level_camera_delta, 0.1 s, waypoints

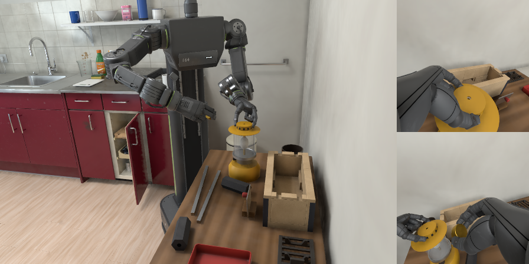R 17 343 1009, 56 62 56, 71 0 -71, 20, tips 13 24 104, 19 56 105, 5 57 105, -9 36 47, -18 35 43. L 149 415 1091, -26 66 -70, -94 0 35, 34, tips 14 -7 105, 13 -71 106, 5 -38 53, -8 -36 47, -18 -35 43. Base. Camera 624, -2 37 93, 100 5 0

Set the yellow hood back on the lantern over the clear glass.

R500500500500499500485t502516495i500492497m499493498r500500500l500500500 L500510501499499499485t502481498i502518498m500500500r500500500l500500500 B500500500
